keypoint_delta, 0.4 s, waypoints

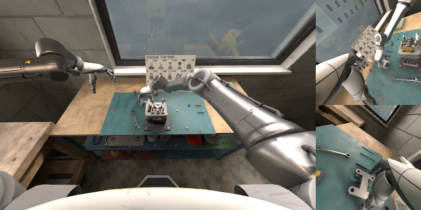R -101 641 579, -3 100 0, -98 -3 21, 61, tips 10 -2 134, 16 104 135, 7 47 80, -11 44 71. L -285 372 446, 0 100 0, -58 0 -81, 104, tips 8 13 132, 25 -115 134, 7 -115 134, -11 -116 130. Base. Head 0 50. Camera 669, 0 77 64, 100 0 0

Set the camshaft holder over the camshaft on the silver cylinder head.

R500500500475499506525501495t501516500i501482500m500500499r500500499 L500500500t500500500i500500500m500500500r500500500 B500500500
